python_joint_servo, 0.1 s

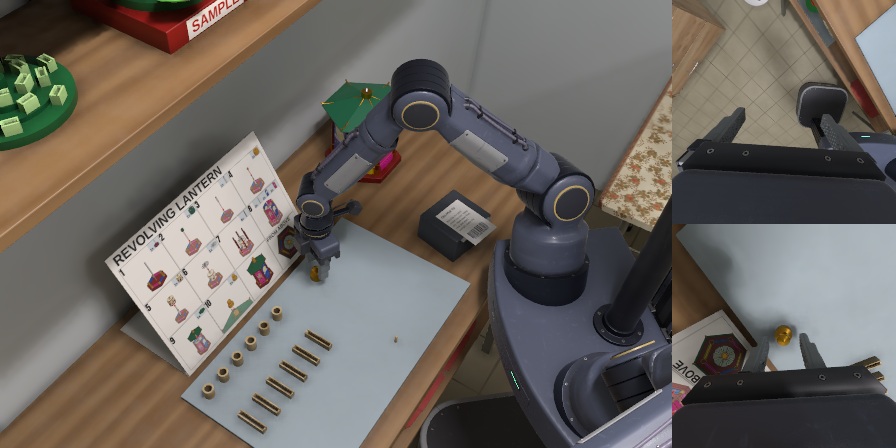R joints -6 51 -30 95 6 34 -40, 489 -300 53, 0 0 -100, -39 92 0, 44. L joints 13 4 -9 88 -18 82 -20, 373 428 374, 0 0 -100, 0 -100 0, 110. Torso joints 577. Base. Camera 603 616 1257, -11 -64 -76, -99 15 1
right.servo_j([-0.104, 0.894, -0.517, 1.651, 0.098, 0.586, -0.702])
right.gripper.move(0.044)
left.servo_j([0.224, 0.063, -0.154, 1.529, -0.318, 1.424, -0.351])
left.gripper.move(0.110)
torso.move(0.577)
base.move(0.000, 0.000, 0.000)

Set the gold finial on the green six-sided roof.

right.servo_j([-0.078, 0.932, -0.501, 1.642, 0.104, 0.550, -0.708])
